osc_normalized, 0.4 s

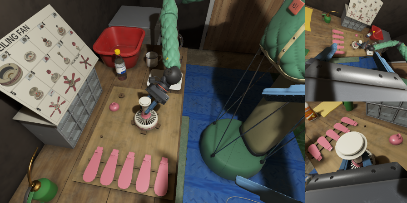R 747 91 127, 67 46 -58, 56 -83 0, 29. L 602 505 598, 52 -61 -60, -49 -79 38, 110. Camera 745 593 792, -5 -63 -77, -100 9 -1

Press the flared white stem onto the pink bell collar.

[0.001, 0.002, -0.063, 0.000, 0.000, 0.000, 0.99, 0.000, -0.001, 0.000, 0.000, 0.000, 0.000, -1.00]
